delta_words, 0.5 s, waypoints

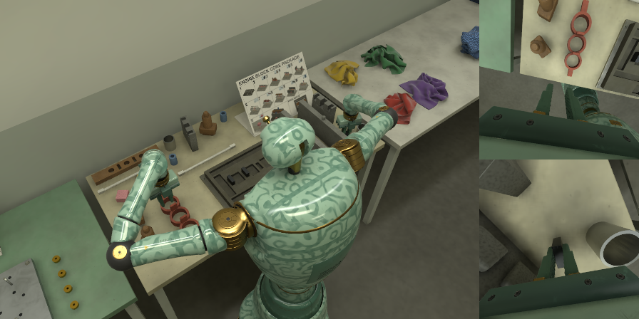R 476 1386 1344, 0 100 0, 98 0 20, 15. L -307 1109 771, 0 100 0, 82 1 57, 24. Base. Camera 2221, -3 76 65, 100 4 0

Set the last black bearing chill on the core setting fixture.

R left 16 up 93 near 7 cw 1 close 8 L right 0 tipaway 0 B500500501
